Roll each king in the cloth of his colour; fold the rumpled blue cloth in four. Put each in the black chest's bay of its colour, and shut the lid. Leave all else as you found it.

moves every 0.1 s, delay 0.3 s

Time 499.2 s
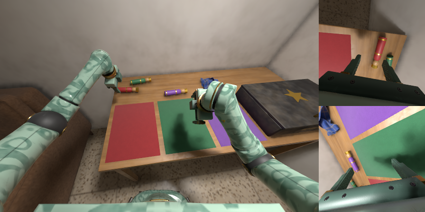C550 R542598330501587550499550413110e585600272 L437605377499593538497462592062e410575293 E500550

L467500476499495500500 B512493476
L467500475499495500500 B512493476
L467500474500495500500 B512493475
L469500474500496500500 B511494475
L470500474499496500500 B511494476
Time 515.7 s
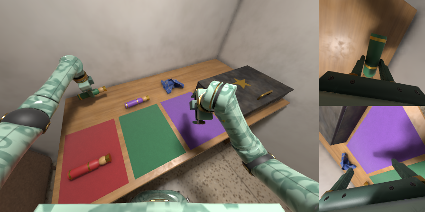C550 R542598330501587550499550413110e585600272 L397615374490598517449480584039e404568294 E500550

L534498475497502498500
L538498474497502498500
L541499472497502498500
L543499471497502498500
L543499470
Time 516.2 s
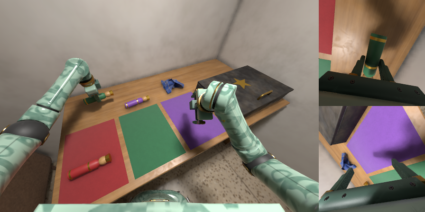C550 R542598330501587550499550413110e585600272 L412614363492599513451485586039e401576288 E500550

L546499468497501498500
L547499468497502498500
L546498468497502498500
L547498468497502498500
L545498469497502498500
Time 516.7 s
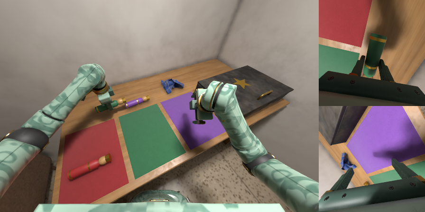C550 R542598330501587550499550413110e585600272 L435614347495599509453490588039e400580284 E500550

L545499468497502498500
L543499469497502498500e513500509
L540499470497502498500e515501509
L537499472497502498500e515500509
L533499473e515499508
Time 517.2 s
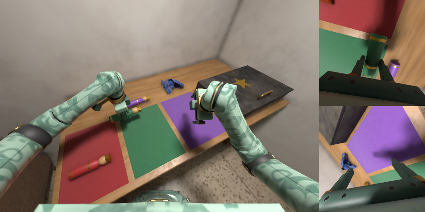C550 R542598330501587550499550413110e585600272 L460614329498600504456496590039e405579288 E500550

L532502473498501499500e516502507
L530506474e517505505
L529511475e519510502
L527515477
L522517481
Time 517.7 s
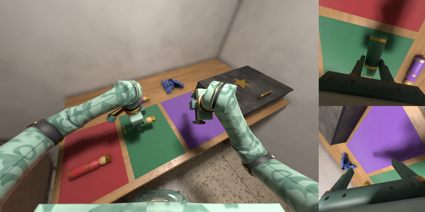C550 R542598330501587550499550413110e585600272 L476615316500600500458500591039e411579292 E500550

L515516486
L508514492
L503513496
L501512498
L500511499
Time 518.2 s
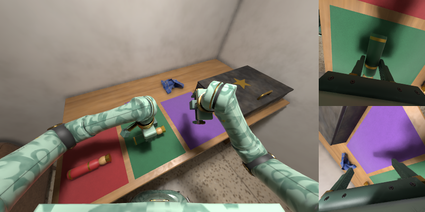C550 R542598330501587550499550413110e585600272 L488623306500600500458500591039e420585291 E500550

L500507499
hold
hold
hold
L500500499500500500517
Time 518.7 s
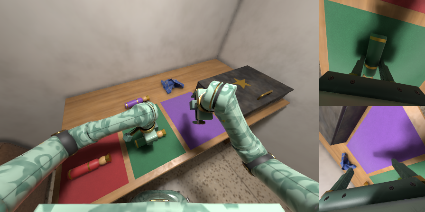C550 R542598330501587550499550413110e585600272 L488629306500600500459500591039e421590287 E500550

hold
hold
L500499500
hold
hold
hold
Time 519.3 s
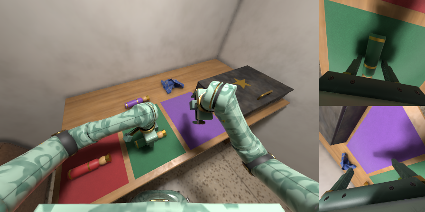C550 R542598330501587550499550413110e585600272 L488629305500600500459500591056e421590287 E500550

R505499502 L500486500e499493506
R510497504e505498499 L499473501
R513496505e509496500 L499471502
R515496507e509497500 L499478502501500500500
R517496508 L497486506502499498500
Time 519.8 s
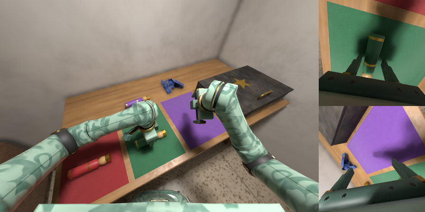C550 R544598331501587550499550413110e586600272 L488625306500600500459500591056e421589288 E500550

R521495509 L495492512503499496500
R525493510 L491495520503499496500
R528492512 L488496527504498496500
R530492513 L485496534504498495500e493508490
R531491513 L483496538504499495500e495509490
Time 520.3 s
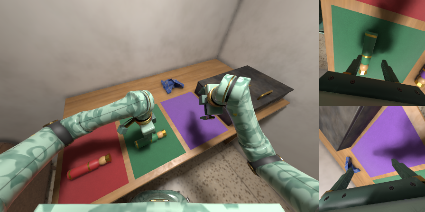C550 R554595335501587550499550413110e590599271 L486616311504600504457498590056e418583292 E500550

R533491513 L481497541504499496500e497507493
R534491514500500500500 L480497543504498496500e499506495
R533491514 L480498543504498495500
R531490512 L481498542505499495500
R529491511 L482498540505499496500
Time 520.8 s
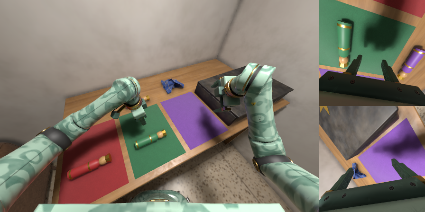C550 R571591342500587550499550413110e594596271 L477614332513599511454496589056e415586288 E500550

R526492510 L484499536505499496500
R524492509 L485500532504499496500
R521493507 L487502528503499496500
R520493507 L488503526503499497500
R519494506 L489505525503499497500
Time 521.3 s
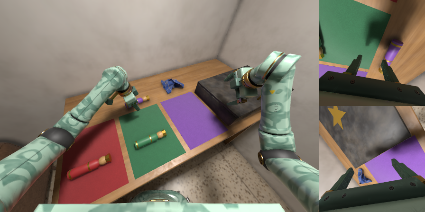C550 R585587348500587550499550413110e597593273 L468614351520596517452494588056e416586288 E500550

R518494505 L489506525502499497500e508499504
R516494504 L490507522502499497500
R510496503 L495505513502500498500
L498501504
L500499500
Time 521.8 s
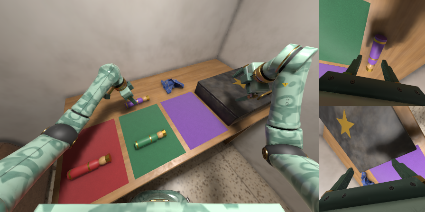C550 R596583352500587550499550413110e600589275 L461617366526594521450494587056e419585291 E500550

hold
hold
hold
L503507501
L505514503
L506518504
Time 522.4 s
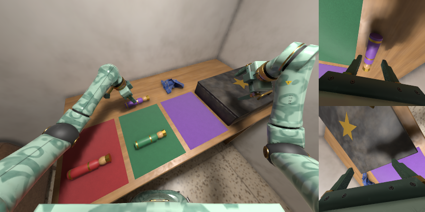C550 R597583352500587550499550413110e600589275 L461617367526594523451493587056e419585291 E500550

L506517504
L506517503
L506516503
L504510502
hold
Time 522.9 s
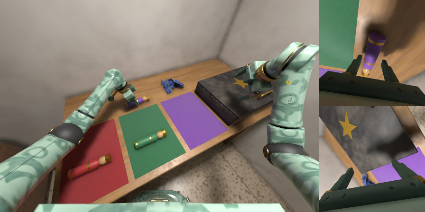C550 R597583352500587550499550413110e600589275 L463625369526594522451493587056e422586291 E500550

hold
hold
hold
L500499499500500500495
hold
L500500500500500500495
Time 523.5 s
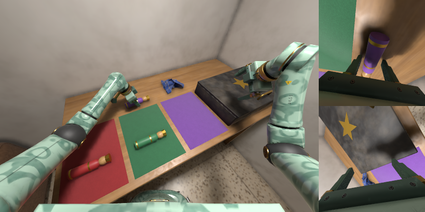C550 R597583352500587550499550413110e600589275 L465629370526594523451493587056e425587291 E500550

L500500500
L500499500500500499495
hold
L500499499500500500495
hold
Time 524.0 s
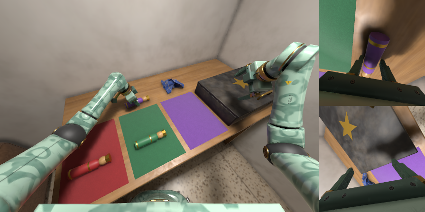C550 R597583352500587550499550413110e600589275 L465629370527594523451493587041e425587291 E500550

L500500500500500500495
hold
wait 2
L502484498
L504469497
L506467496
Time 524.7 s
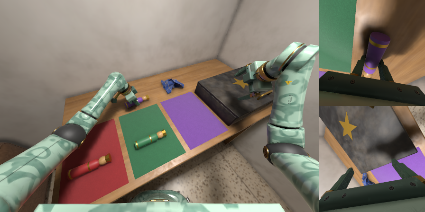C550 R597583352500587550499550413110e600589275 L465629370527594522451494587037e425587291 E500550

L508475494
L513486493
L518494491499501500500
L524498489499502500500
L529498487499502499500
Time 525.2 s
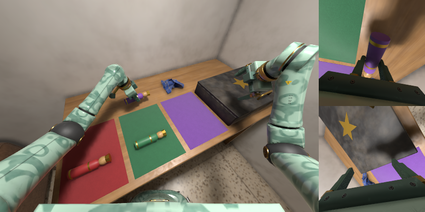C550 R597583352500587550499550413110e600589275 L467617368527594523450493587037e424584292 E500550

L535498486
L540498484499502499500
L543499483
L545499483499502499500
L548498482e530502500
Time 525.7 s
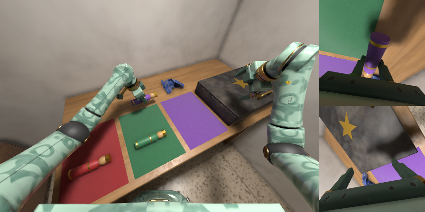C550 R597583352500587550499550413110e600589275 L481616362528594520452495588037e429586293 E500550

L548498482499502500500e532501499
L549499481
L547498482499501499500
L546498482499502499500
L544498483
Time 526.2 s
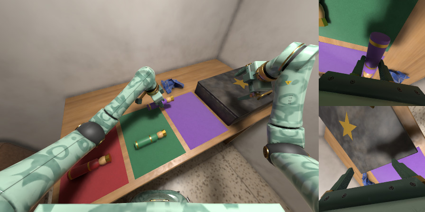C550 R597583352501587550499550413110e600589275 L505616353529594517455498589037e443587293 E500550

L539498484500502499500
L537499485
L534502486
L533504486
L531508487e518491498
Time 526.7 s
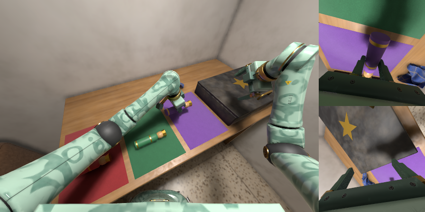C550 R597583352500587550499550413110e600589275 L529616344530594515458499591037e459584292 E500550

L529511488e516490500
L523513490e512491501
L516513493e508494501
L509512496e504497500
L504512498
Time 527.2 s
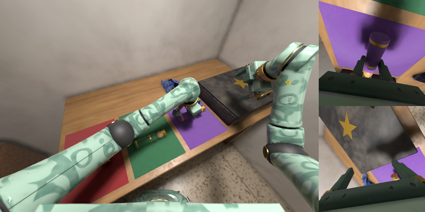C550 R597583352501587550499550413110e600589275 L546619337531594515458499591037e470580290 E500550

L501512498
L500511499
L500507500
hold
hold
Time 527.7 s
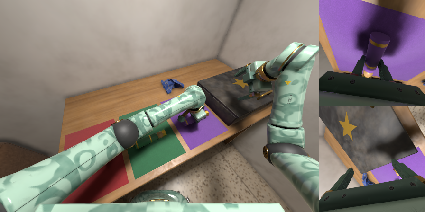C550 R597583352500587550499550413110e600589275 L551627335531594515458500591037e473579290 E500550

hold
L499499499500500500519
hold
hold
L500500500
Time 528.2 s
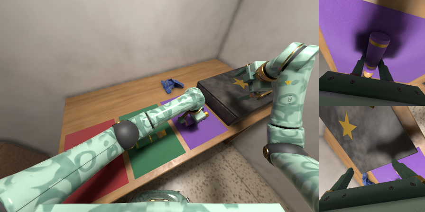C550 R597583352500587550499550413110e600589275 L551629335531594515458500591037e473579289 E500550

hold
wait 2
L499490499
L498481498
L496477498
L494479497
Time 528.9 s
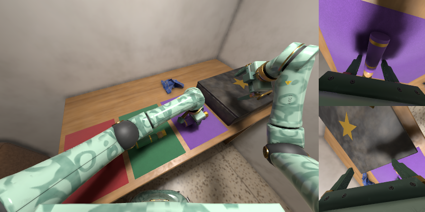C550 R597583352500587550499550413110e600589275 L551629335531594515458500591056e473579289 E500550

L492482497
L491485496
L488488493499503502500
L483491488498506504500
L478492483498507505500
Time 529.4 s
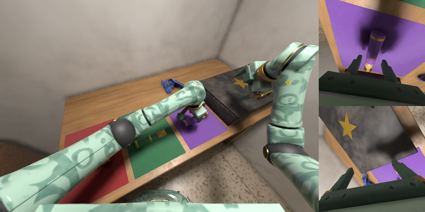C550 R597583352500587550499550413110e600589275 L549619334531594515458500591056e470579291 E500550

L472493479499507505500
L466493475499506505500
L462494472498506506500
L459495470498507506500
L456495468498507506500
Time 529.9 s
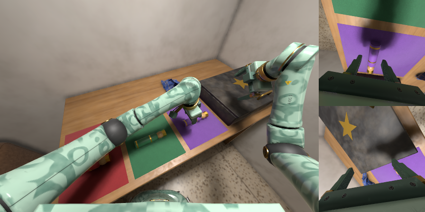C550 R597583352500587550499550413110e600589275 L539613327527596511467499594056e462582293 E500550

L455496468498507506500
L455496469497507506500
L456497471497507506500
L457498474498507506500
L461499479497507505500e467491500
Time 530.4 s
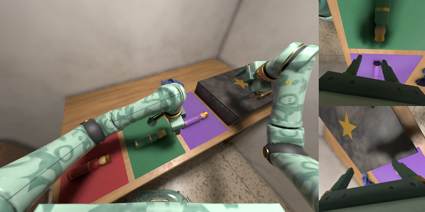C550 R597583352500587550499550413110e600589275 L517610311519598507478498598056e442584295 E500550

L464499483497507505500e472492499
L467500488498507506500e475490499
L468500494499506507500e477489499
L469500499499506507500
L471500501499505506500
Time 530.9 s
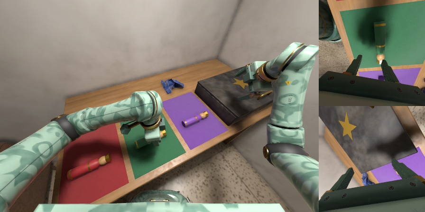C550 R597583352500587550499550413110e600589275 L496609299510599502491499600056e423579296 E500550

L481500501499503504500
hold
hold
hold
B498502504
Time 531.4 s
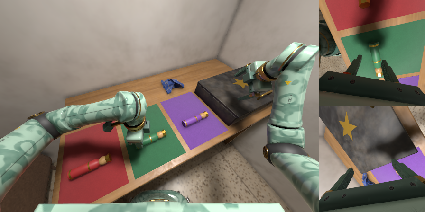C550 R597583352500587550499550413110e600589275 L481609298501600500501500600056e412574295 E500550

B494507515
B487515530
B479522545
B472528558
B468532567
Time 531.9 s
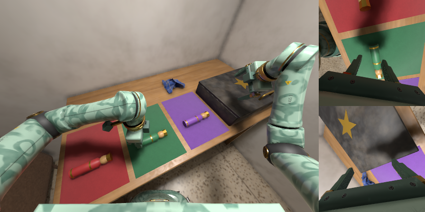C550 R597584352500587550499550413110e599589275 L481609298500600500501500600056e411574295 E500550

B466534571
B467534571
B469532567
B472529560
B477524549
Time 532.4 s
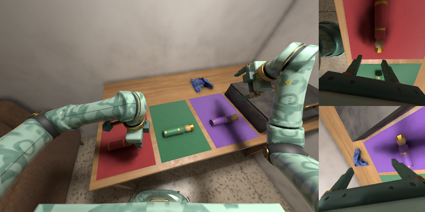C550 R597583352500587550499550413110e600589275 L481609298500600500501500600056e412574295 E500550

B483518536
B491510520
hold
hold
hold
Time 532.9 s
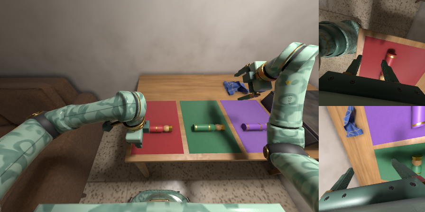C550 R597583352501587550499550413110e600589276 L481609298500600500501500600056e413574296 E500550

hold
hold
hold
hold
hold
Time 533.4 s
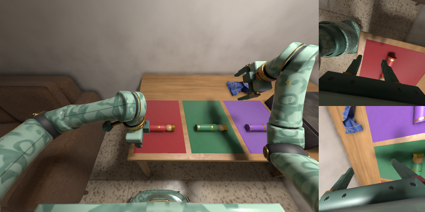C550 R597583352501587550499550413110e600589276 L481609298500600500501500600056e412574295 E500550

R500500500500500499500
R502501501501499496500
R504503503501497494500
R505504504501496492500
R506505506502496489500e501502497
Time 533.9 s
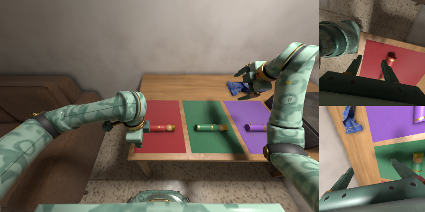C550 R597583352501587550499550413110e600589275 L481609298500600500501500600056e412574295 E500550

R507505507503495486500e502502495
R507505508503493484500e501503495
R507505510503492482500e500504495
R506505512504491480500e500505494
R504504514505489478500e500506493
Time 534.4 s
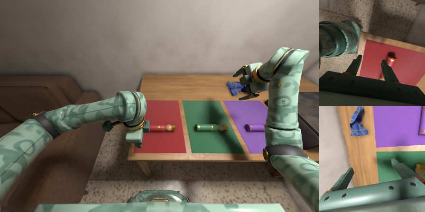C550 R600586355514583553517551416110e600591274 L481609298500600500501500600056e412574295 E500550

R501503515505487476500e500506493
R497502516505485475500e500506492
R492500517506483474500e500506491
R486498518508481472500e500507490
R480495519509480471500e501506491
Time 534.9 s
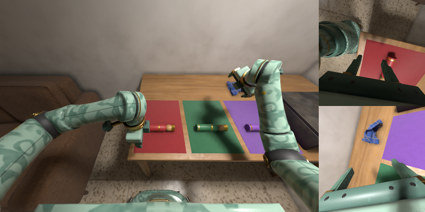C550 R602589363533570563552542426110e600593270 L481609298500600500501500600056e412574295 E500550

R475490520510479471500e503503492
R470483519512477471500e506500493
R466476517514475471500e509498493
R460473514516474471500e511496494
R453473509517473471500e513493495
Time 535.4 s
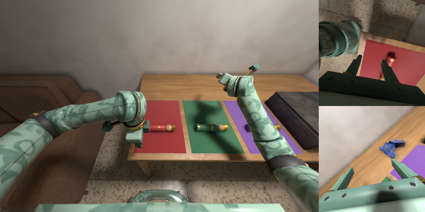C550 R594587372537543582586517452110e600595267 L481609298500600500501500600056e412574295 E500550

R445476502518471471500e514492496
R440482494517470472500e515491496
R436490484516468472500
R434497475516467473500
R433500466517465474500
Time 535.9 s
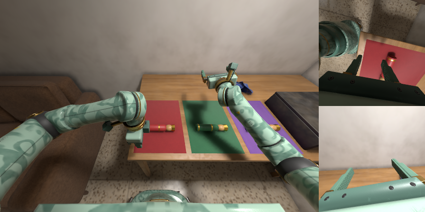C550 R572574379506504600596472496110e606592265 L481609298500600500501500600056e412574295 E500550

R434497458519464475500
R437490451523464476500
R441484445526464477500
R447483441528465478500
R456489438529466478500
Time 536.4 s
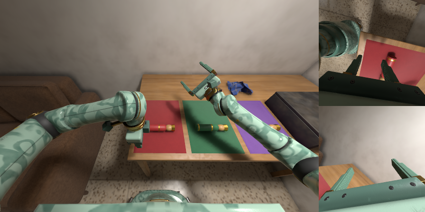C550 R537572365446487583561426528110e613587263 L481609298500600500501500600056e412574295 E500550

R464498436530465477500
R475509438529466476500e500489512
R486517442528468476500e500489511
R496525447527470476500e500489511
R506530454526471475500e500489511
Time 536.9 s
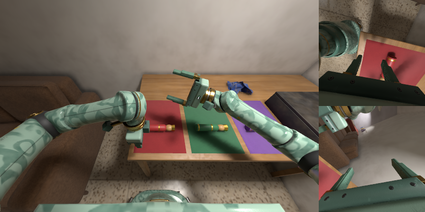C550 R511568334404492527510401505110e614582268 L481609298500600500501500600056e412574295 E500550

R515532463525472475500e500489511
R522533471524473475500e500488511
R528532480523475476500e500488510
R532530488522477476500e500489509
R535527495521479477500e499489508
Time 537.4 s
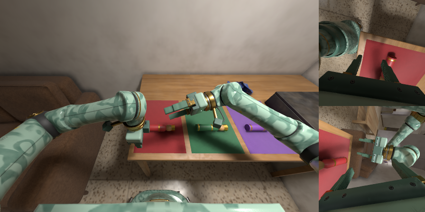C550 R510582308408535481477414454110e615576273 L481609298500600500501500600056e412574295 E500550

R537523502520480477500e499490508
R537517507518482478500e499490508
R535513510517484480500e499491507
R534509513516485481500e500491506
R532505515514487482500e500492506
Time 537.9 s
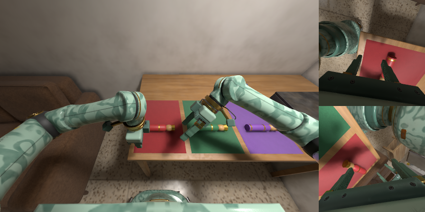C550 R527598302444578472475452416110e615571276 L481609298500600500501500600056e412574295 E500550

R529502515513489484500e500492505
R525499515511491486500e500493504
R522498514510492488500e500494503
R518497512508493489500e499496503
R515497509507494491500
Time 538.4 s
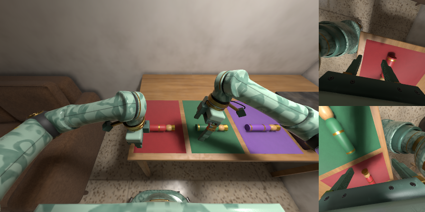C550 R544603308479597486487483402110e615567279 L481609298500600500501500600056e412574295 E500550

R511497507505496494500
R507498505503498496500
R504498503502499497500
hold
hold
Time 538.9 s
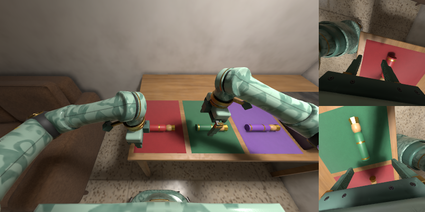C550 R553602314498600498498498400110e616565280 L481609298500600500501500600056e412574295 E500550

hold
hold
R481504491500500500460 L500501499500500500495
R464508482500500501460e480510515 L501502499
R458510478500500500460e475512517 L501504499
R461511480500500500500 L501505500500500500495
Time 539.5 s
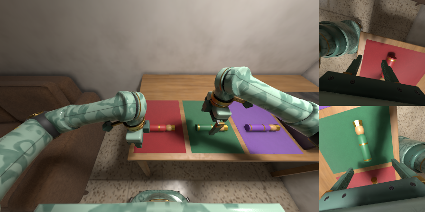C550 R554602315500600500499500400110e615564280 L481609298500600500501500600056e412574295 E500550

R465511482 L501506500
R467512483 L501507499500501500495
R471512485500500501460 L501508499
R476513486500500501466 L502508499501500500495
R482514489e484516500 L502509499
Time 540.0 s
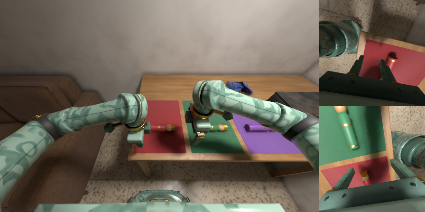C550 R535607306501600500498500400090e603569289 L481612298500600500501500600046e413576294 E500550

R486514491 L501509499500500500500
R490515493 L501510500
R493516495 L501512500
R495517496 L502514499
R496517496 L501516499e503517488
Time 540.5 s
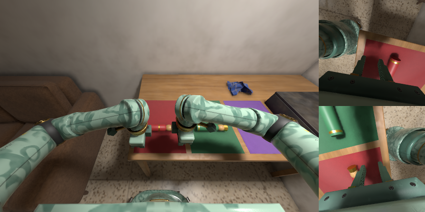C550 R523615299500600500498500400036e593576291 L482616298500600500501500600036e413580292 E500550

R497519496 L501518500e503519486
R498518497 L501517500e503516486
R499511499 L501510499
hold
hold
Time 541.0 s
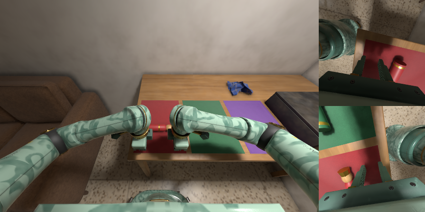C550 R520625297500600500498500400036e591585286 L483625298500600500501500600036e415589285 E500550

hold
R500502499 L500503500
R500505499 L500505499
R500507499 L500507498
R500507499 L500506498
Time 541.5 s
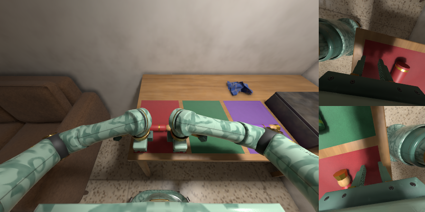C550 R520627297499600500498500400036e591586285 L483627298500600500501500600036e415590284 E500550

R500507499e499508494 L500506499
R500506499e498507495 L500506499
Re499504497 L500504499
hold
hold
